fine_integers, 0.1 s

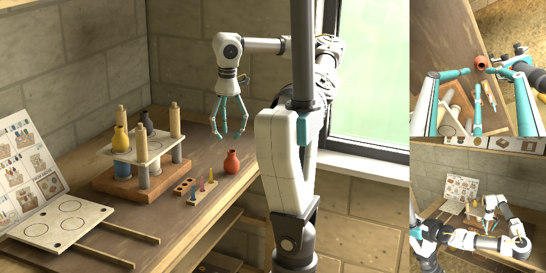R 360 -332 155, 0 1 -100, -61 79 0, 44, tips 0 -28 199, 24 14 200, -25 14 200. Base. Camera -350 1142 887, 43 -80 -41, -88 -47 -2
35952,-33185,15542,-10094,29674,101,4382,0,-2818,19950,2446,1434,19962,-2452,1431,19972,0,0,0

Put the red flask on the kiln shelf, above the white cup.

34591,-33661,12492,-8862,30069,104,4383,0,-2823,19947,2411,1395,19955,-2461,1445,19968,0,10,-1
